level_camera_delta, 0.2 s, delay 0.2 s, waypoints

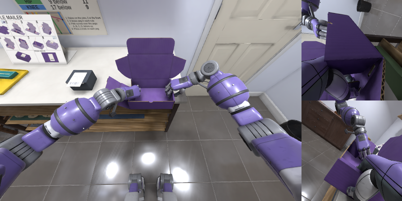R 119 460 339, -21 98 0, -98 -21 -2, 3, tips 15 40 121, 20 58 125, 3 59 124, -13 60 121. L -103 471 383, -13 66 74, -98 1 -18, 0, tips 15 -35 125, 21 -47 125, 4 -50 123, -13 -49 122. Base. Head 0 56. Camera 491, 0 83 56, 100 0 0

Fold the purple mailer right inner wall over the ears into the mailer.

R501503502500500476497t505531483i500476488m502487494r501495498 L497514501498500501501t502481493i498506497m500500500r501503499 B501500500
